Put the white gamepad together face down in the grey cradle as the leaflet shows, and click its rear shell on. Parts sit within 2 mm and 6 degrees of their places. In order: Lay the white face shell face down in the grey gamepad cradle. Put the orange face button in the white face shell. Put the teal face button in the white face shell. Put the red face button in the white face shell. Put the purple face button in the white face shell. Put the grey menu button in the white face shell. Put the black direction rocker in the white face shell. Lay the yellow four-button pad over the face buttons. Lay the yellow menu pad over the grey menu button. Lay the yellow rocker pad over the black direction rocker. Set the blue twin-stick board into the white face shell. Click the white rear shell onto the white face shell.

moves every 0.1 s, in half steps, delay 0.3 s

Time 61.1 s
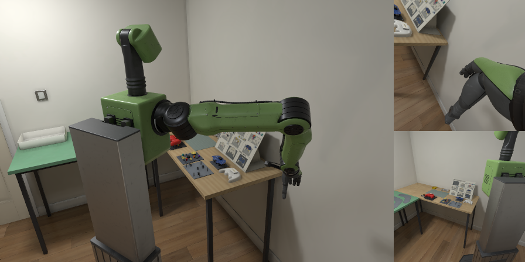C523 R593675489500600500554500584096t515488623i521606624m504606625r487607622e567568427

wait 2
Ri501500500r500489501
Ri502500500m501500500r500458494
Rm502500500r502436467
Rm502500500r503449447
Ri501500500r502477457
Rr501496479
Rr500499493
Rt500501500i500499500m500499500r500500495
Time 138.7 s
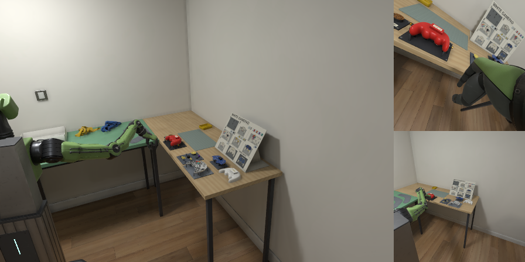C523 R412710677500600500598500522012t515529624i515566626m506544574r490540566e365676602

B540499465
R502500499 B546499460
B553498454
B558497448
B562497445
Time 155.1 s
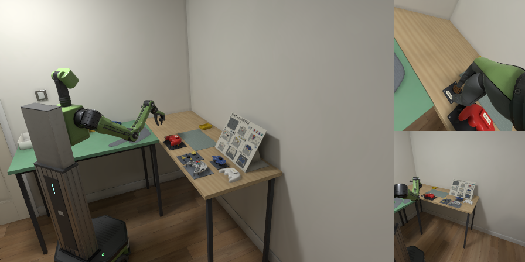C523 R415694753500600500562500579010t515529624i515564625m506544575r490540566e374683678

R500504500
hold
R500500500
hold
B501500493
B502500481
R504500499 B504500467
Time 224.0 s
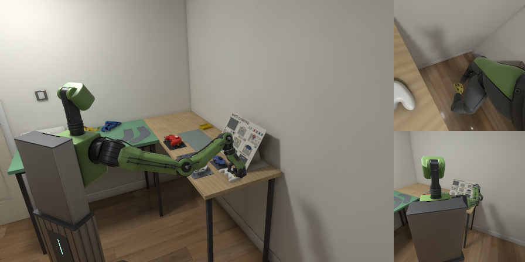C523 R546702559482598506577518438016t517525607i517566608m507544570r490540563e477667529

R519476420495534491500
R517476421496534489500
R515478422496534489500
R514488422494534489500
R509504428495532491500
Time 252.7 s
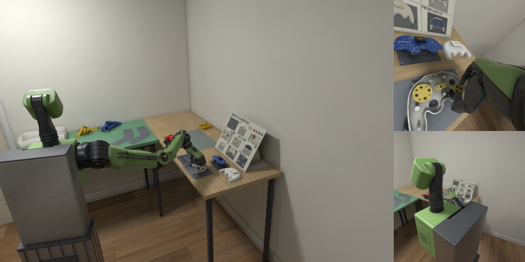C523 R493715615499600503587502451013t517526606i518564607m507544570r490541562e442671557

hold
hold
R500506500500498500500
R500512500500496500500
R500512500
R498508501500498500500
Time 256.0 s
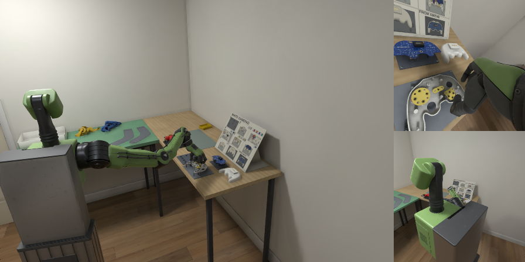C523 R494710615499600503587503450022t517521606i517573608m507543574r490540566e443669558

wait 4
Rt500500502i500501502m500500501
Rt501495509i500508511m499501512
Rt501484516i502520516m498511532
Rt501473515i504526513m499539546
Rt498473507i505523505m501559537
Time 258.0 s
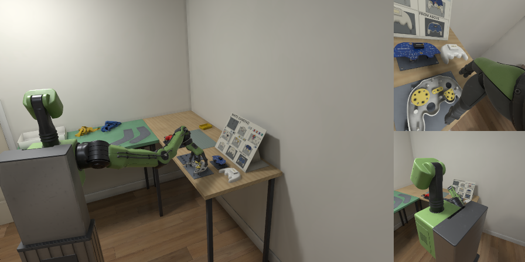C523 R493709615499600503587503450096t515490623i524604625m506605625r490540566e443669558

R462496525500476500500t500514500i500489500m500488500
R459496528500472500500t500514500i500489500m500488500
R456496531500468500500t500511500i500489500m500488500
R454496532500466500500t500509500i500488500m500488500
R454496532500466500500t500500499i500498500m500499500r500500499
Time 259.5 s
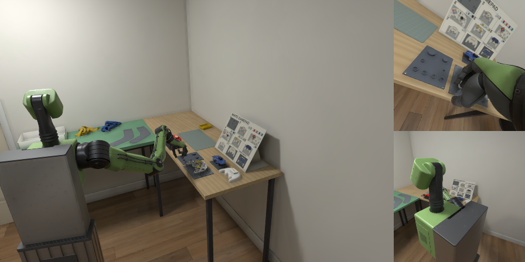C523 R461706637499600500596501528030t515524624i524568625m506569625r490540566e433680559

R442494539502466499500
R439494542500466500500
R436494545500464500500
R432496547500464500500
R431494545500466500500
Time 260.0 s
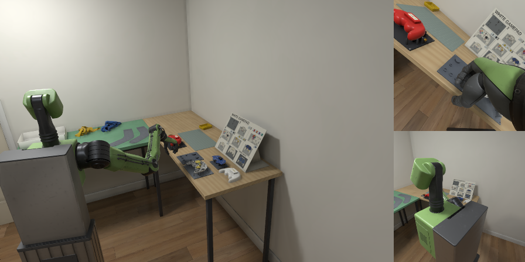C523 R447705647500600500582500558030t515525624i524569625m506569625r490540566e426682563

R435494544500470500500
R441494541502474499500
R449496534502478499500
R459496526500484500500
R471498519500488500500
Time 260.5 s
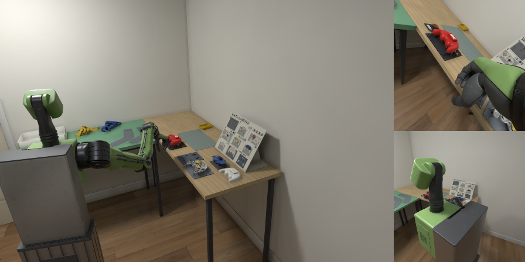C523 R429703659500600499559500581030t515525624i524569625m506569625r490540566e414681570

R482498513
R489500506500498500500
hold
R500500500500500500500
R500500500
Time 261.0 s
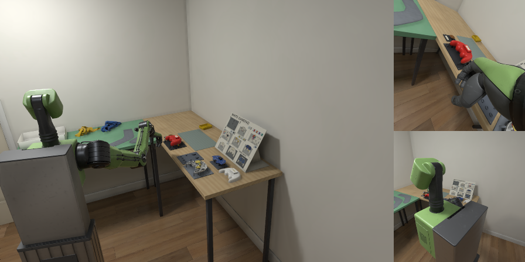C523 R419703666500600500547500588030t515525624i524569625m506569625r490540566e408678574

B501500498
B505500492
B512500480
B521499467
R503502503 B528499456
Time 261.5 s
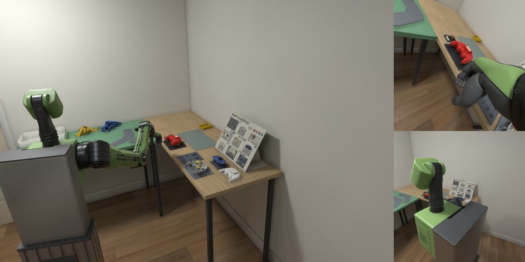C523 R419703666500600500547500588030t515525624i524569625m506569625r490540566e408678574

B534498448
B539498439
R502500499 B544497433
B546497428
B548497426
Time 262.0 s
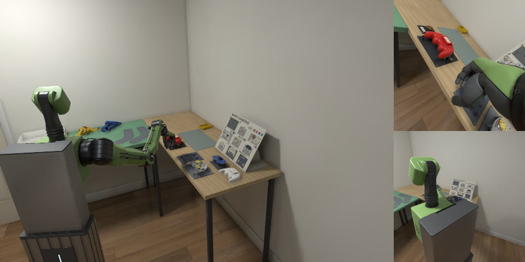C523 R447702667500600500560500580030t515525624i524569625m506569625r490540566e419678578

B548497425
B547497426
B544497429
B541497436
B536498444
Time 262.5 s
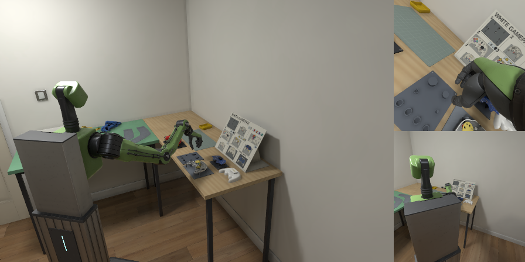C523 R494703658500600500580500560030t515525624i524569625m506569625r490540566e442678580

B530498455
R497498499 B523499464
B515499476
R497498499 B507499488
R496498500
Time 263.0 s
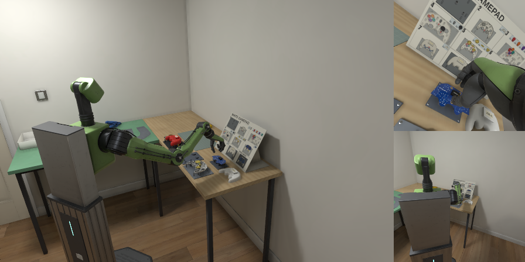C523 R528703642500600500591500541030t515525624i524569625m506569625r490540566e461678577

hold
hold
hold
hold
hold
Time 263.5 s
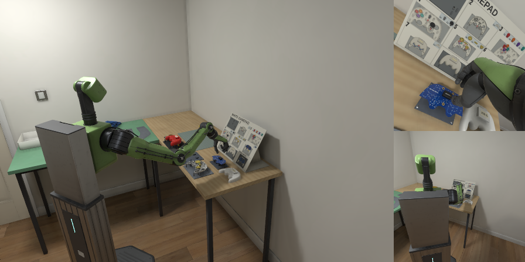C523 R531702640500600500592500538030t515525624i524569625m506569625r490540566e464678576

hold
hold
R500502500
R500510504500498500500
R498522507
R499534509500496500500
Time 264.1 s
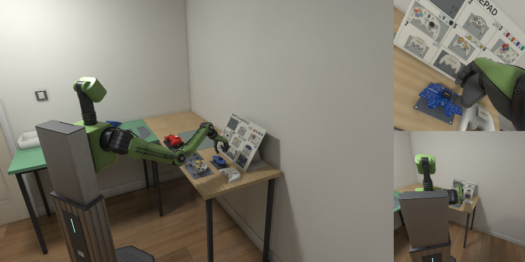C523 R532703639500600500592500538030t515525624i524569625m506569625r490540566e464678576

R499540509500496500500
R500538504
R498530501
R500520500
R500512500500498500500
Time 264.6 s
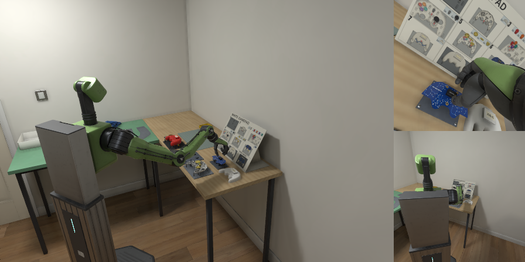C523 R532709641500600500591500541030t515525624i524569625m506569625r490540566e463679576

R500506500
hold
hold
Rt500504500i500496500m501496500
Rm501495500
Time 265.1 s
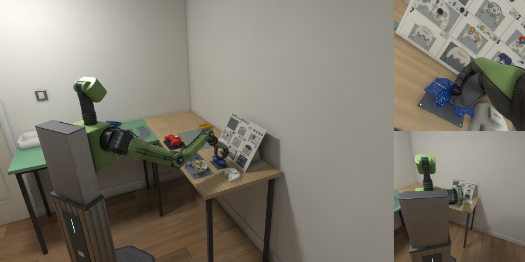C523 R532715641500600500591500541030t515525624i524569625m506569625r490540566e462681576

Rt500504500i500496500m500495500
Rt500504500i500495500m500495500
Rt500504500m500495500
Rt500504500i500495500m500495500
Rt500504500i500495500m500494500
Rt500499500i500495500m500499500
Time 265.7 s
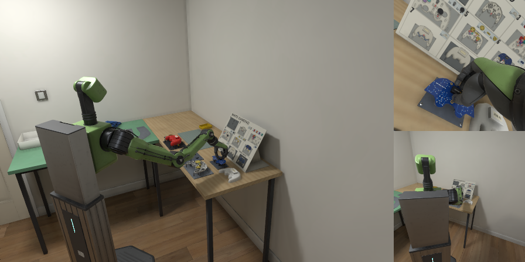C523 R532715641500600500591500541020t515529624i524564625m506563625r490540566e462681576

Rt500501500i500499500m500498499
R500502500500500500500t501509498i499498499m499496498
Rt501516495i499496498m499493497r500500497
Rt502520493i499493497m499492496
Rt501518494r500500497
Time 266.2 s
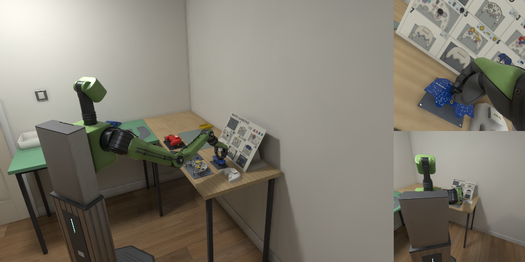C523 R532715641500600500591500541014t515530625i524559626m507559626r490540566e462681576

Ri499491497m500491496r500500497
hold
Rr500500497
hold
R498498501r500501497
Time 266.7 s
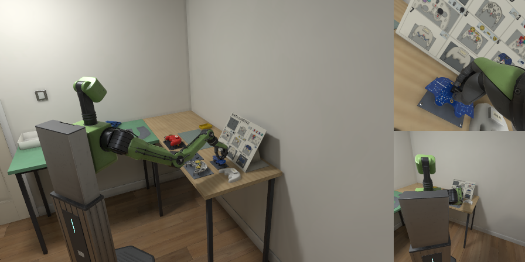C523 R532715641500600500591500541011t515533624i524559625m506559625r490540562e462681576

R498490501
R500476500
R497460499500502500500r500501498
R490452495
R466456483500504500500
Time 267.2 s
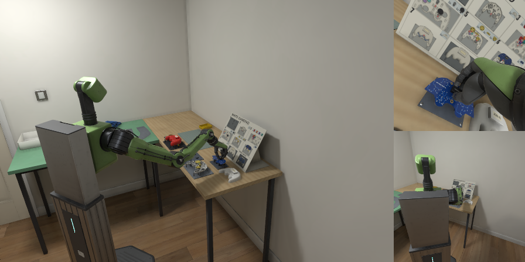C523 R531714641500600500591500541011t515533624i524559625m507559625r490541558e462681576

R440468471500504500500
R422480463
R414490459
R418496463
R423498467
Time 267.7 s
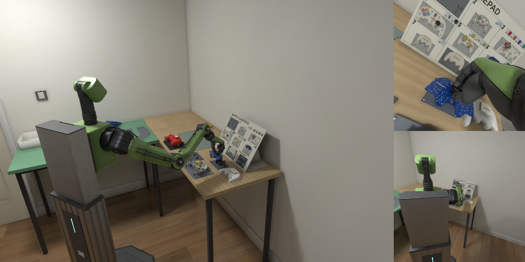C523 R524704638500600500592500539011t515533624i524559625m507559625r490542556e462684573

R436500473499498503500
R449500478498496501500
R465500485
R476500492
R486500497
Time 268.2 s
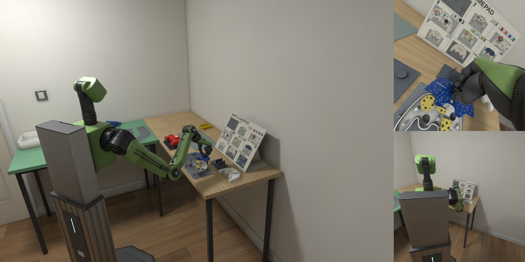C523 R504702628500600500592499539011t515533624i524559625m507559625r490542556e455696563

hold
R501500502500500500500
hold
R500500500
R498510501
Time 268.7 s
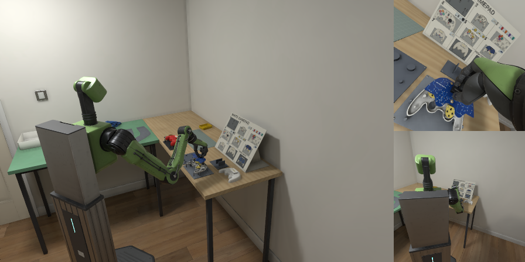C523 R498702625500600500591500541011t515533624i524559625m507559625r490542556e453698561

R498522501500498500500
R500534500
R500540500498498501500
R500534500
R500524500500498500500
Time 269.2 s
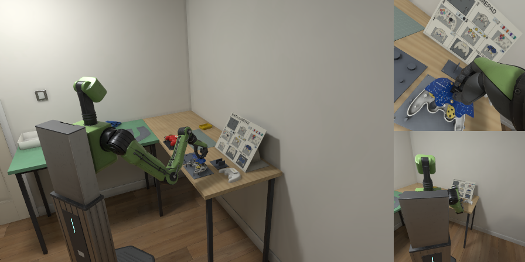C523 R498704626500600500591500542011t515533624i524559625m507559625r490542556e452699560

R498516501
R498512501
R500510500
R500508500
R500504500
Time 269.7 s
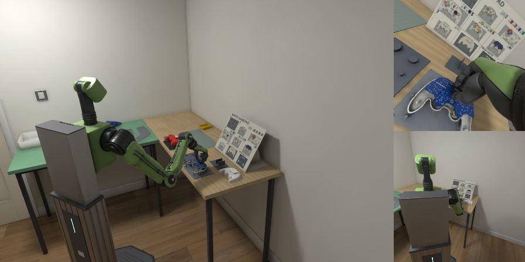C523 R498712626500600499590501543011t515533624i524559625m507559625r490542556e450701557

hold
hold
Rt501509498i499496499m500495499r500501500
Rt501500500i500499500m500499500r500500501
Rt500499500i500501500m500501500r500499500
Rt500498500i500503500m500503500r500499500
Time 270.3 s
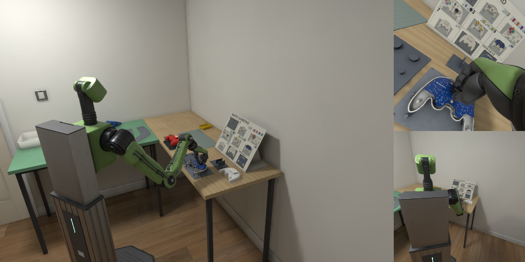C523 R498714626500600500590501543011t515533624i524559625m507559625r490542556e449702556

Rt500497500i500504500m500504500
Ri500504500m500504500
Rm500504500r500500502
Ri500502500r500499505
Rt499500500r500500507
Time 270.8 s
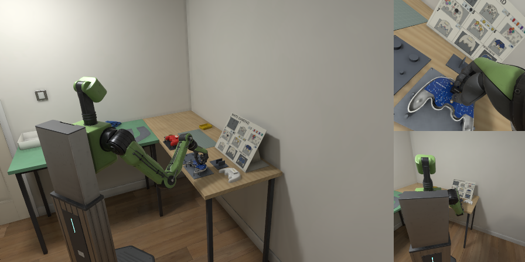C523 R498714626500600500590501543019t516529625i524563625m507562626r490542556e449702557

Rr500499506
Rr500499505
hold
Rr500500502
hold
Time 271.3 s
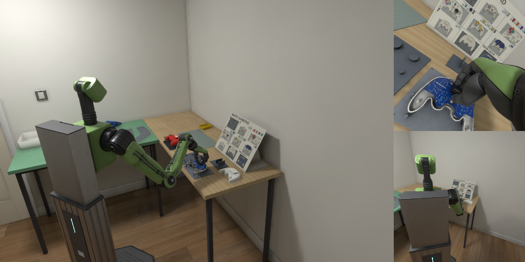C523 R498714626500600500590501543023t515528625i524565625m507565626r490541563e449702557

hold
R499490503t500493500i499508500m499507500
R500480506t500488500i499512500m499512500
R502476523500494500500
R505478541500488500500
R507482564500482500500
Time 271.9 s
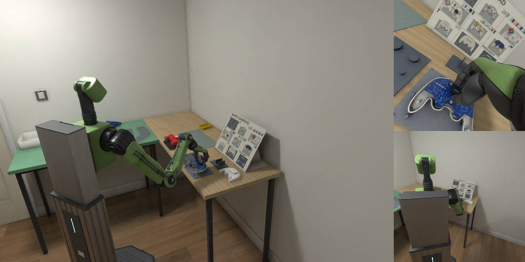C523 R498713626500600500590501543029t515525625i524569625m506569626r490540566e450702557

R510486577502478499500
R510488588502476499500
R512488594500476500500
R510486590502478499500
R509488582502482499500
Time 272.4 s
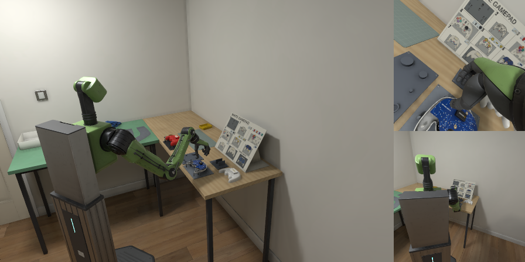C523 R500708641500600500583500556046t515516625i523577625m506577626r490540566e450696569

R507492566502486499500
R506492551502488499500
R503494537502492499500
R503496525502496499500
R502498512500498500500
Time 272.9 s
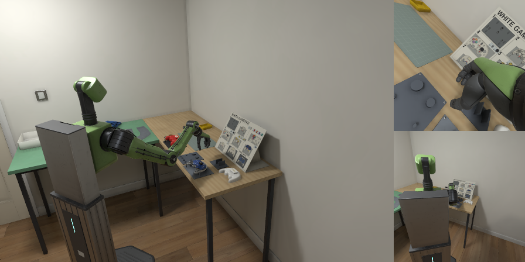C523 R503705663500600500572500570046t515516625i523577625m506577626r490540566e450684587

hold
hold
hold
B500500496
B502500485
B506500469
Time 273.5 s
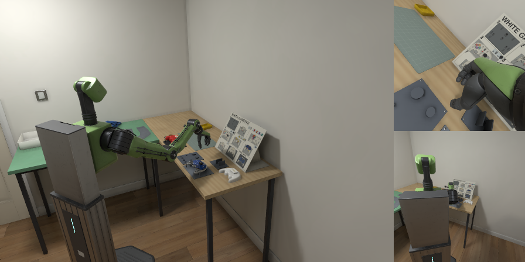C523 R504704668500600500569500572046t515516625i523577625m506577626r490540566e450679591

R503502497 B509500455
B511500446
B511499439
B512499435
R499498498 B512499436
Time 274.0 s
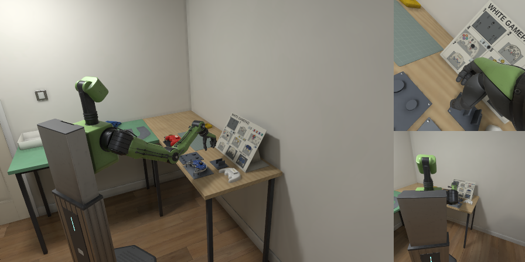C523 R516704655500600500576500565046t515516625i523577625m506577626r490540566e456679584

B511499442
B509499450
B506500460
R498498501 B503500474
R499498503
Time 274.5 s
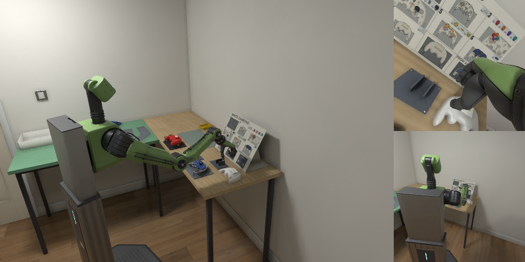C523 R543704619500600500590500545046t515516625i523577625m506577626r490540566e467679564

R499498503
R499500503
hold
hold
hold
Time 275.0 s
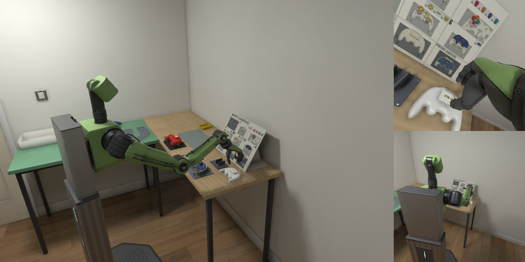C523 R549704607500600500593500538046t515516625i523577625m506577626r490540566e470679558

hold
hold
R500502500
R500508500
R500518500
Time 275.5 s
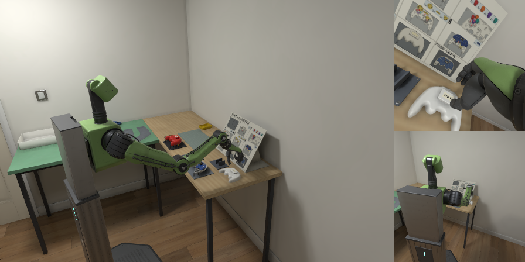C523 R549704606500600500593500537046t515516625i523577625m506577626r490540566e469679558

R500530500
R500540500
R500542500500498500500
R501540502
R501532502
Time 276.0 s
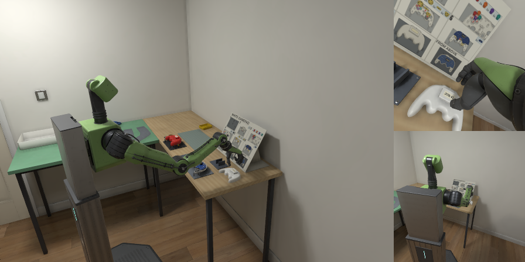C523 R550708606500600500593500537046t515516625i523577625m506577626r490540566e469680557

R500524500
R499516498
R500510500
R500506500
hold
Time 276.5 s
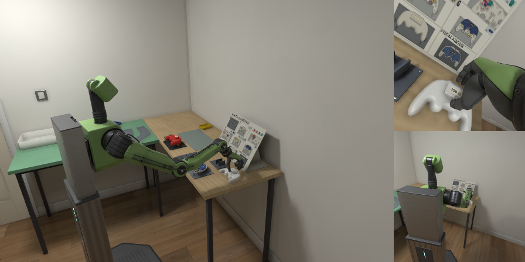C523 R550718606500600500592500538046t515516625i523577625m506577626r490540566e467683556

hold
hold
Rt500508500i500495500m500494500
hold
Rt500507500i500495500m500494500
Rt500501499i500495500m500499499
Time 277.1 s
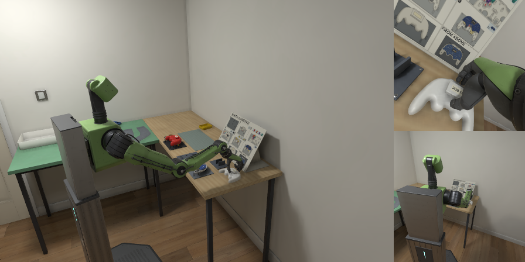C523 R550719606500600500592500538046t515516625i523577625m506577626r490540566e467683556

Ri500495500
Ri500495500
Ri500495500
Rt500499500i500495500
Ri500494500
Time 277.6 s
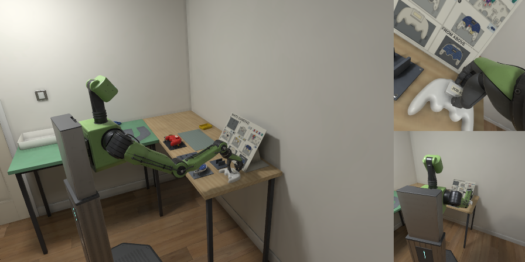C523 R550719606500600500592500538035t515521624i523569626m506573625r490540566e467683556

Rt501506499i500498499m500498499
Rt502516497i499495498m500493498r500500498
Rt502524494i499492497m500490497r500500497
Ri499489496m500491497
Rt503521495i498485496m500492498r500500497
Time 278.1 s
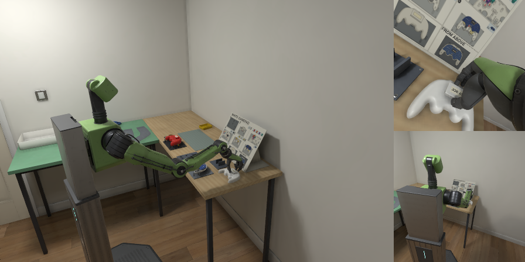C523 R550719606500600500592500538033t515521624i524565626m506572625r490540566e467683556

Rr500500497
hold
Rt503521494r500500497
R500494500
R500484500
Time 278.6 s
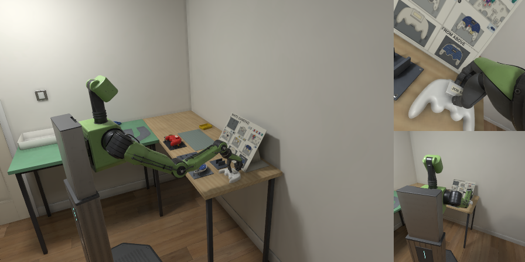C523 R550719606500600500592500538027t514524624i524565626m506567624r490540561e467683556

R502472493500502500500r500501498
R504464477500506500500
R507464455500514500500
R509468433500520500500t504521494r500501499
R510472417500526500500
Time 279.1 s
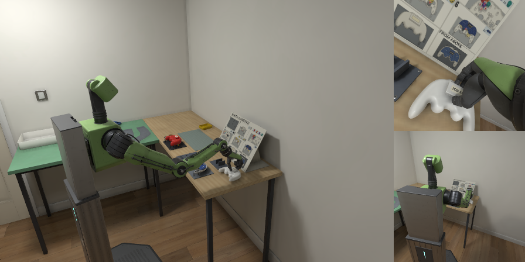C523 R550715605500600500593500537027t514525624i524565626m506567624r490541558e468683556

R512470408501532502500
R513472403501534502500r500501499
R515472403500534500500
R512474408500532500500
R511476417500530500500
